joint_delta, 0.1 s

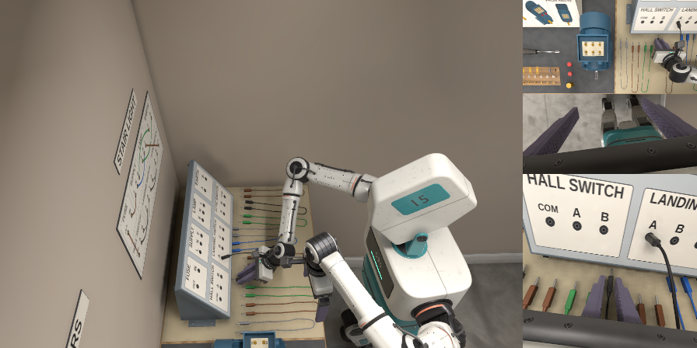R joints 82 43 -118 107 26 -61 103, 554 -227 818, 64 -10 -76, -15 -99 0, 20. L joints 139 23 -101 93 -45 98 -111, 366 74 1229, 0 0 -100, 0 -100 0, 128. Torso joints 389. Base. Camera 580 608 2427, -9 -64 -76, -99 17 -2

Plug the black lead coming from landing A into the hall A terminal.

R499499501500498499501480 B500500500
